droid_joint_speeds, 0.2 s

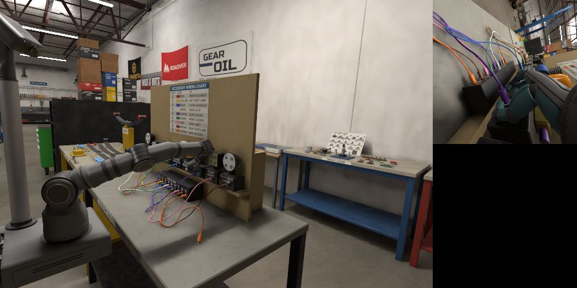R joints 26 64 53 42 -1 73 -109, 643 60 1039, 37 14 -92, -17 98 9, 15, tips 15 20 90, 14 59 92, 5 37 60. Torso joints 582. Base. Camera -34 -882 1383, 64 75 -15, 76 -65 4

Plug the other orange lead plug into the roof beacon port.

[0.00, 0.00, 0.00, 0.00, 0.00, 0.00, 0.00, 0.82, 0.000, 0.000, 0.000, 0.000, 0.000, 0.000, 0.000, 0.000, 0.000, 0.000, 0.000, 0.000, 0.00]
